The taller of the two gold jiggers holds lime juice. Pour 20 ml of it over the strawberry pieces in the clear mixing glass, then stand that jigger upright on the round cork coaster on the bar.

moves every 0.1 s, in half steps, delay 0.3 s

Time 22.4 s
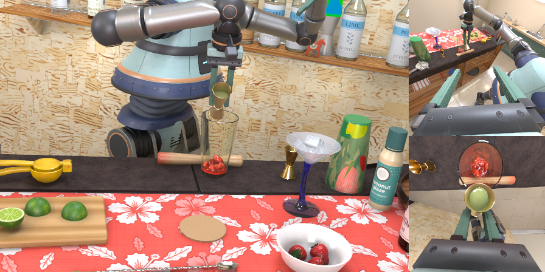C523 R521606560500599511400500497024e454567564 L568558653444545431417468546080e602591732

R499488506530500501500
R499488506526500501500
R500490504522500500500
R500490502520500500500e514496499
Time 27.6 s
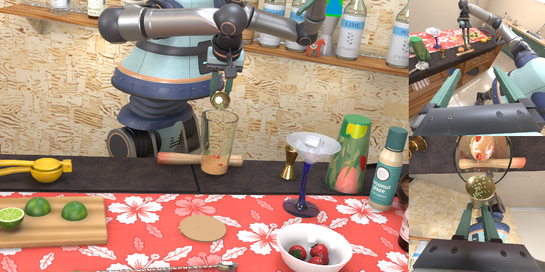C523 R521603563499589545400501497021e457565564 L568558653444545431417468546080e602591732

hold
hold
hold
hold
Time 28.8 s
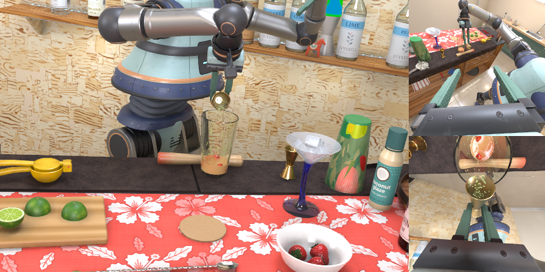C523 R521603563499589545400501497021e457565564 L568558653444545431417468546080e602591732

hold
hold
hold
hold
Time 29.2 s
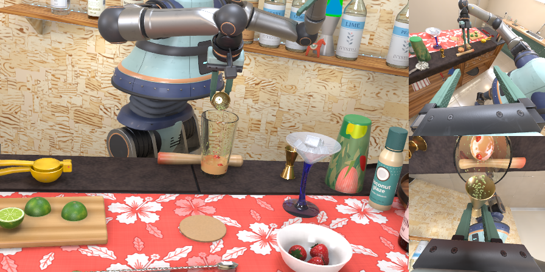C523 R521603563499589545400501497021e457565564 L568558653444545431417468546080e602591732

hold
hold
hold
hold
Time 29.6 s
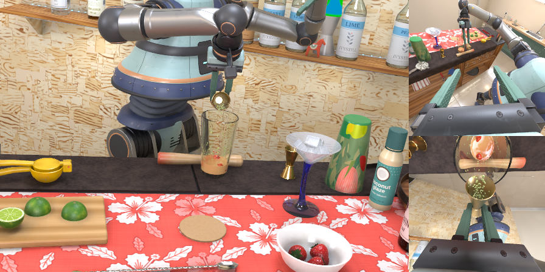C523 R521603563499589545400501497021e457565564 L568558653444545431417468546080e602591732

hold
hold
hold
hold
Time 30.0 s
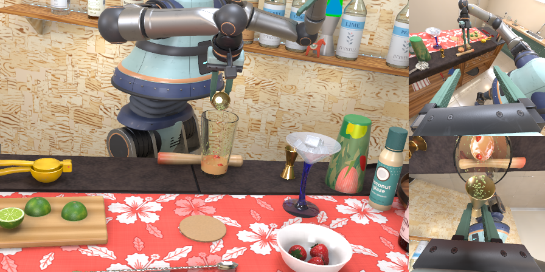C523 R521603563499589545400501497021e457565564 L568558653444545431417468546080e602591732

hold
hold
hold
hold
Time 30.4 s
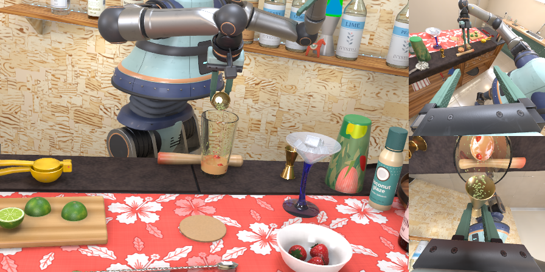C523 R521603563499589545400501497021e457565564 L568558653444545431417468546080e602591732

hold
hold
hold
hold
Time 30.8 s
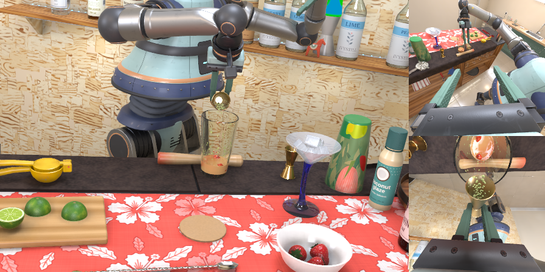C523 R521603563499589545400501497021e457565564 L568558653444545431417468546080e602591732

hold
hold
hold
hold
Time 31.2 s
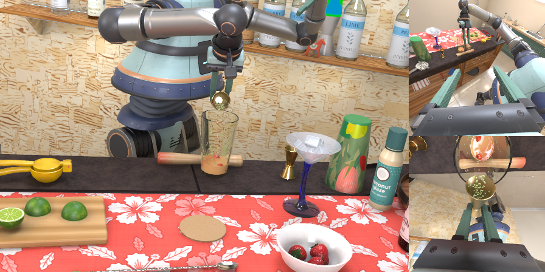C523 R521603563499589545400501497021e457565564 L568558653444545431417468546080e602591732

hold
hold
hold
hold
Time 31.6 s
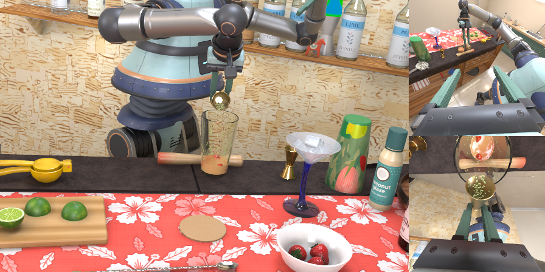C523 R521603563499589545400501497021e457565564 L568558653444545431417468546080e602591732

hold
hold
hold
hold
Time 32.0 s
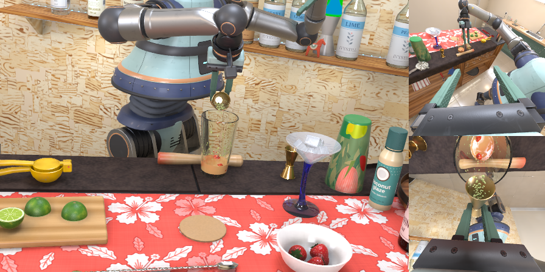C523 R521603563499589545400501497021e457565564 L568558653444545431417468546080e602591732

hold
hold
hold
hold
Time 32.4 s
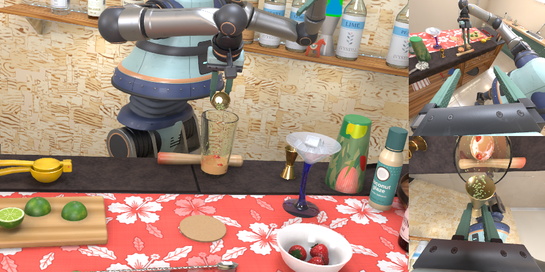C523 R521603563499589545400501497021e457565564 L568558653444545431417468546080e602591732

hold
hold
hold
hold
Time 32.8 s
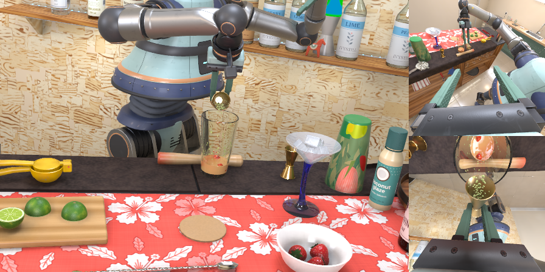C523 R521603563499589545400501497021e457565564 L568558653444545431417468546080e602591732

hold
hold
hold
hold
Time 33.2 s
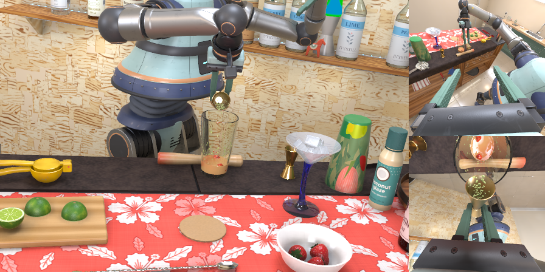C523 R521603563499589545400501497021e457565564 L568558653444545431417468546080e602591732

hold
hold
hold
hold
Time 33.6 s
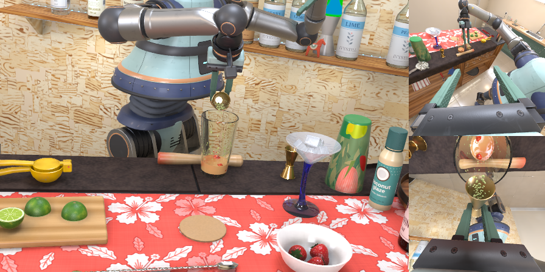C523 R521603563499589545400501497021e457565564 L568558653444545431417468546080e602591732

hold
hold
hold
hold
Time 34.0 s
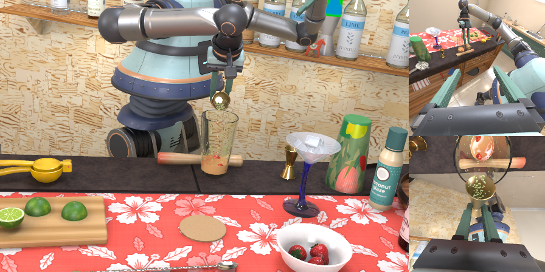C523 R521603563499589545400501497021e457565564 L568558653444545431417468546080e602591732

hold
hold
hold
hold
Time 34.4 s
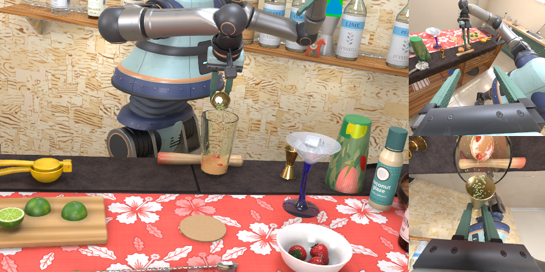C523 R521603563499589545400501497021e457565564 L568558653444545431417468546080e602591732

hold
R498498500
R486492495492502501500
R473486489484502500500
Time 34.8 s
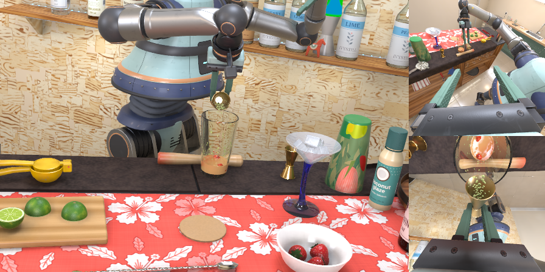C523 R521603563499589545400501497021e457565564 L568558653444545431417468546080e602591732

R464484480476502500500
R461488472470504501500
R459496466466504501500
R459502464464504500500
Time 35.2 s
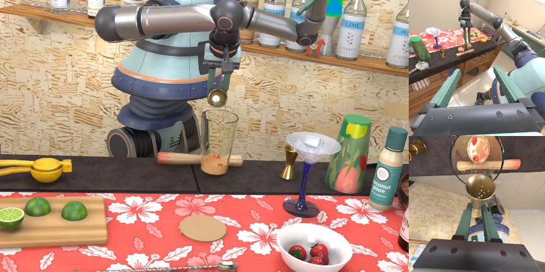C523 R518602562499592539400500498021e454564564 L568558653444545431417468546080e602591732

R460506462462504502500
R464508460462506502500
R466512460464506502500
R466516460464504502500
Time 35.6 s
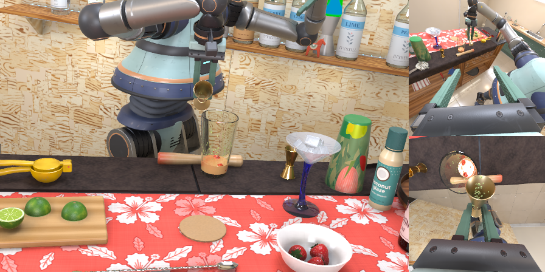C523 R511601556500598519400500500021e444565566 L568558653444545431417468546080e602591732

R466518458462504502500
R466520458462504502500
R466522458464504502500
R468524461464506502500
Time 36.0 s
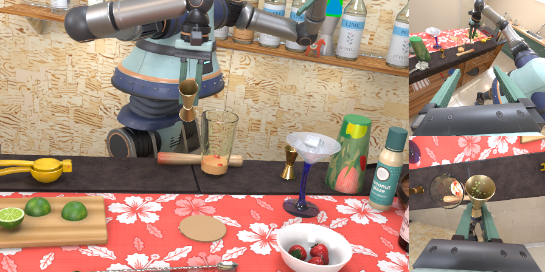C523 R502604546499599487400500505021e436567568 L568558653444545431417468546080e602591732

R468526459463506504500
R468528459461504504500
R470534459463504504500
R470540459463506504500
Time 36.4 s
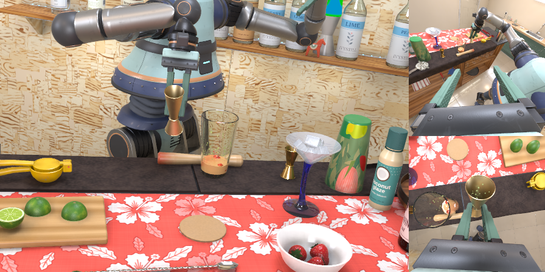C523 R496608538497593463400500508021e428572571 L568558653444545431417468546080e602591732

R472546461469506505500
R475550467478504504500
R484546478488502501500
R491540489
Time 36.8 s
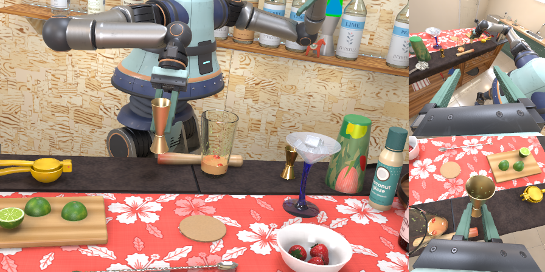C523 R488616528492577437401500512021e422576574 L568558653444545431417468546080e602591732

R496524496
hold
R500500500
hold
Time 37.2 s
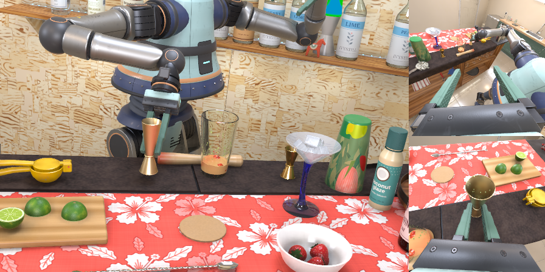C523 R484627523490570429401500514021e420577575 L568558653444545431417468546080e602591732

hold
hold
hold
hold
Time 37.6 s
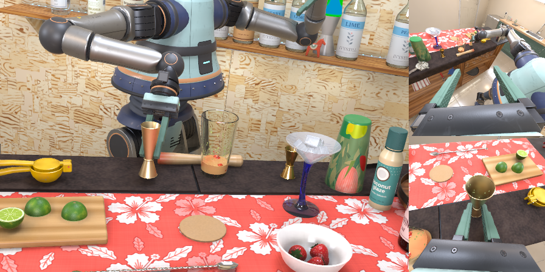C523 R484628523490570429401500514021e420577575 L568558653444545431417468546080e602591732

hold
hold
hold
hold
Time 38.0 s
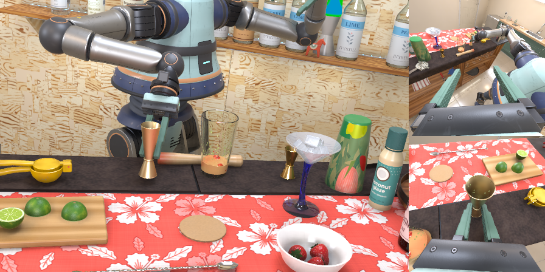C523 R484628523490570429401500514021e420577575 L568558653444545431417468546080e602591732

hold
hold
hold
hold
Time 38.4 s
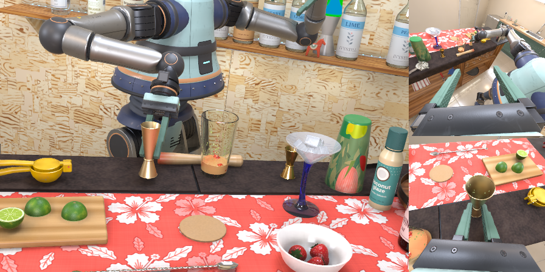C523 R484628523490570429401500514021e420577575 L568558653444545431417468546080e602591732

hold
hold
hold
hold
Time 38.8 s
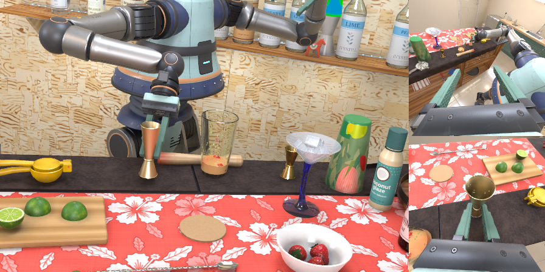C523 R484628523490570429401500514021e420577575 L568558653444545431417468546080e602591732

hold
hold
hold
hold
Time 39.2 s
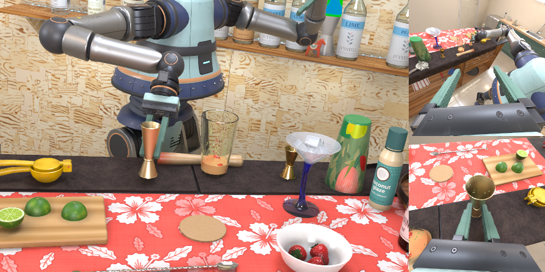C523 R484628523490570429401500514021e420577575 L568558653444545431417468546080e602591732

hold
hold
hold
hold
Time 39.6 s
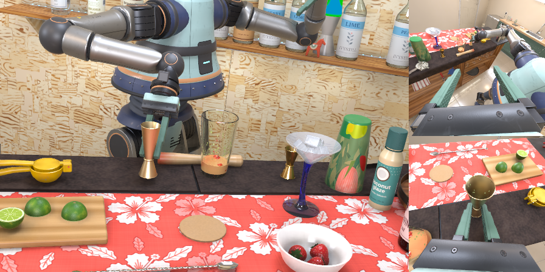C523 R484628523490570429401500514021e420577575 L568558653444545431417468546080e602591732

hold
hold
hold
hold
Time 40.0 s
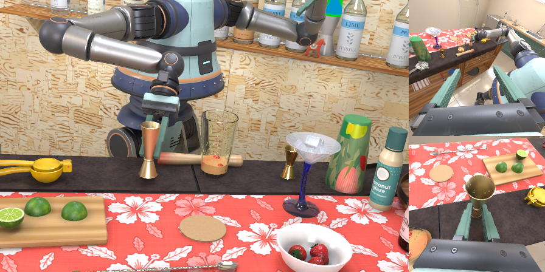C523 R484628523490570429401500514021e420577575 L568558653444545431417468546080e602591732

hold
hold
hold
hold
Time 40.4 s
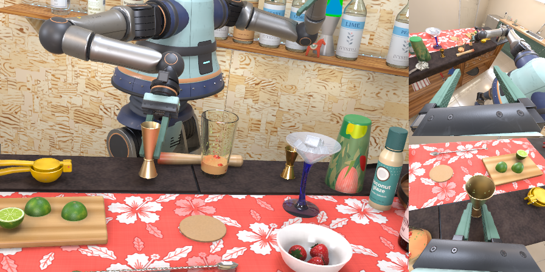C523 R484628523490570429401500514021e420577575 L568558653444545431417468546080e602591732

hold
hold
hold
hold
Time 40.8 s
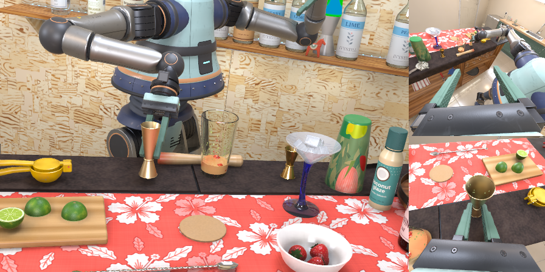C523 R484628523490570429401500514021e420577575 L568558653444545431417468546080e602591732

hold
hold
hold
hold
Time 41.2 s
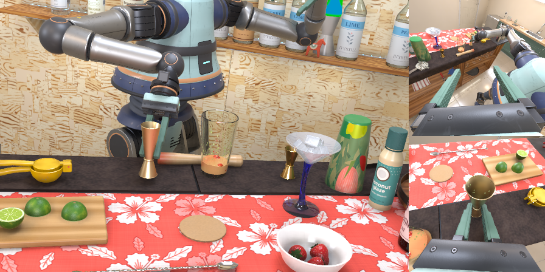C523 R484628523490570429401500514021e420577575 L568558653444545431417468546080e602591732

hold
hold
hold
hold
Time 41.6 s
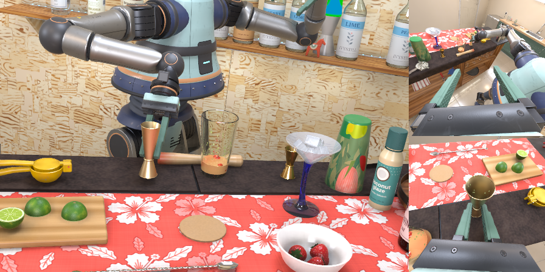C523 R484628523490570429401500514021e420577575 L568558653444545431417468546080e602591732

hold
hold
hold
hold
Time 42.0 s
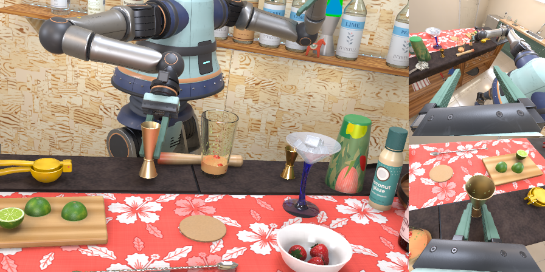C523 R484628523490570429401500514021e420577575 L568558653444545431417468546080e602591732

hold
hold
hold
hold
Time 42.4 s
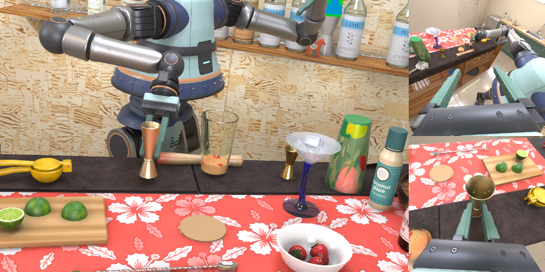C523 R484628523490570429401500514021e420577575 L568558653444545431417468546080e602591732

hold
hold
hold
hold
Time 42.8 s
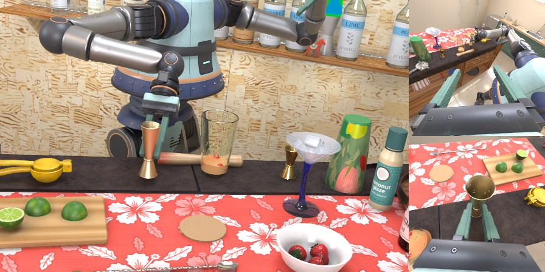C523 R484628523490570429401500514021e420577575 L568558653444545431417468546080e602591732

hold
hold
hold
hold
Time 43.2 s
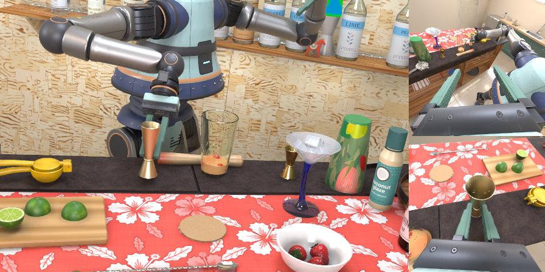C523 R484628523490570429401500514021e420577575 L568558653444545431417468546080e602591732

hold
hold
hold
hold
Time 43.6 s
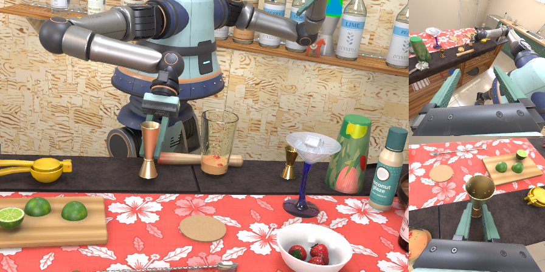C523 R484628523490570429401500514021e420577575 L568558653444545431417468546080e602591732

hold
hold
hold
hold
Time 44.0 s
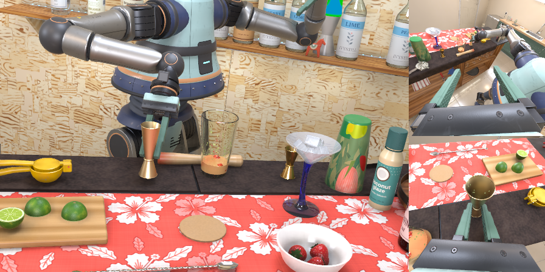C523 R484628523490570429401500514021e420577575 L568558653444545431417468546080e602591732

R500504502
R500510500
R500512500
R500510500
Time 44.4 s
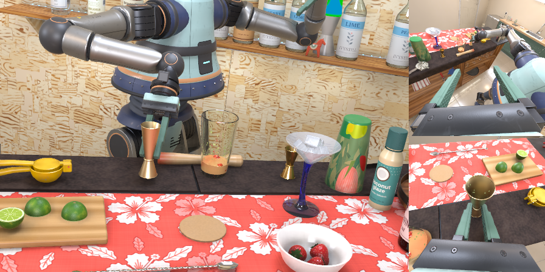C523 R484628523490570429401500514021e420577575 L568558653444545431417468546080e602591732

R500510500
R500510500
R500512500
R500512500
